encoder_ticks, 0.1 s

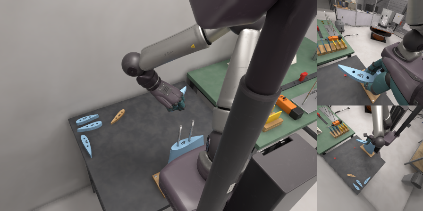R joints 36 38 72 116 137 -101 32, 348 -7 358, 18 -30 -94, -85 -53 0, 22, tips 15 27 124, 24 64 126, 6 64 125, -10 43 56, -22 42 51. Torso joints 777. Base. Camera -217 403 1041, 60 -37 -71, -48 -88 4
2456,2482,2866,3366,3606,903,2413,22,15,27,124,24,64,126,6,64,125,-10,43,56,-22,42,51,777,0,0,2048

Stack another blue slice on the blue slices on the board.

2499,2406,2904,3356,3807,894,2553,7,17,51,117,22,52,122,6,53,121,-10,44,55,-21,41,51,777,0,0,2048
